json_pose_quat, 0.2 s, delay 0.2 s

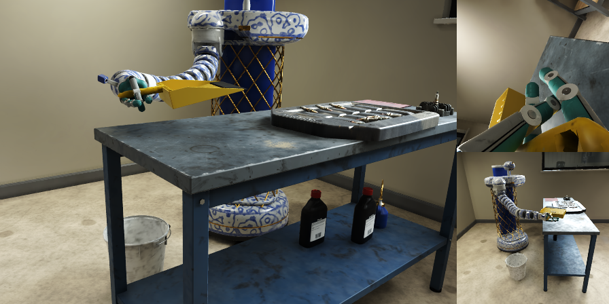R 1164 -181 898, 84 54 -4, -9 7 -99, 29, tips 0 35 129, 12 11 155, -15 8 155. Camera 2146 178 1031, -96 -12 -26, -13 99 3
{"arm": {"position": [1.164, -0.181, 0.898], "rotation": [0.624, -0.613, 0.382, -0.299], "gripper": 0.029, "thumb": [0.000, 0.035, 0.129], "index": [0.012, 0.011, 0.155], "middle": [-0.015, 0.008, 0.155]}}

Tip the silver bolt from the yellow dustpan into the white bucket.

{"arm": {"position": [1.123, -0.270, 0.887], "rotation": [0.623, -0.610, 0.387, -0.300], "gripper": 0.030, "thumb": [0.000, 0.038, 0.126], "index": [0.011, 0.010, 0.154], "middle": [-0.016, 0.005, 0.155]}}
